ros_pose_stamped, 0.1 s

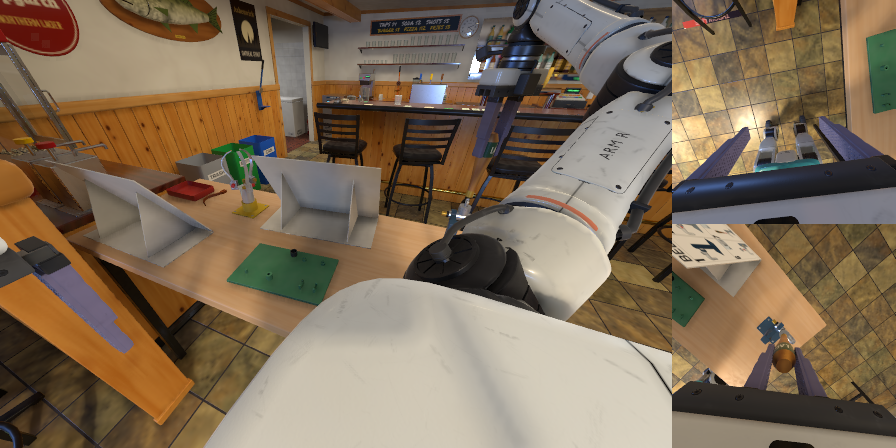R -3 -737 1230, 0 0 -100, -75 -67 0, 35. L 372 -32 1156, 0 0 -100, 0 -100 0, 128. Base. Head -66 34. Camera 106 -81 1393, 34 -75 -57, -91 -41 0
right_pose: {position: {x: -0.0031, y: -0.7370, z: 1.2299}, orientation: {x: -0.913, y: 0.409, z: 0.002, w: 0.001}}
right_gripper: {position: 0.0349}
left_pose: {position: {x: 0.3715, y: -0.0320, z: 1.1558}, orientation: {x: 1.000, y: 0.001, z: 0.000, w: 0.000}}
left_gripper: {position: 0.1280}
base: {forward: 0.0000, left: 0.0000, turn_left: 0.000}
head: {pan: -1.150, tilt: 0.601}

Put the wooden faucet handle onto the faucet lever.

right_pose: {position: {x: -0.0041, y: -0.7374, z: 1.2249}, orientation: {x: -0.913, y: 0.409, z: 0.002, w: 0.002}}
right_gripper: {position: 0.0284}
base: {forward: 0.0001, left: -0.0001, turn_left: 0.000}
head: {pan: -1.149, tilt: 0.601}
